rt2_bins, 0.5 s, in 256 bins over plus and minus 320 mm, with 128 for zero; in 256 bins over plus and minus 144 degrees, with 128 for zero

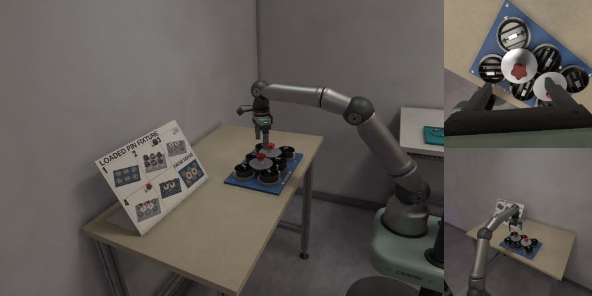R 609 61 167, 0 0 -100, 64 -77 0, 97. Base. Camera 162 1132 699, 47 -77 -43, -87 -48 -8

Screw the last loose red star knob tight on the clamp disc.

0 104 126 146 128 128 128 23 128 128 128
